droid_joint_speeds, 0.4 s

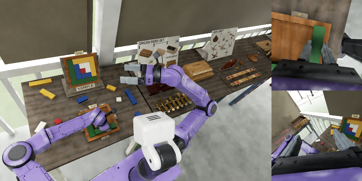R joints 142 80 88 127 104 56 11, 414 -153 470, 63 73 -26, 69 -68 -24, 94. L joints 92 21 83 111 73 74 -29, 375 -84 49, -4 -36 -93, -99 12 0, 32. Torso joints 675. Base. Camera 51 189 1003, 39 -49 -78, -56 -80 22

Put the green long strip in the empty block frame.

[0.00, 0.00, 0.00, 0.00, 0.00, 0.00, 0.00, 0.00, -0.07, 0.00, -0.01, 0.01, -0.07, -0.01, 0.02, 1.00, 0.002, 0.000, 0.000, 0.000]
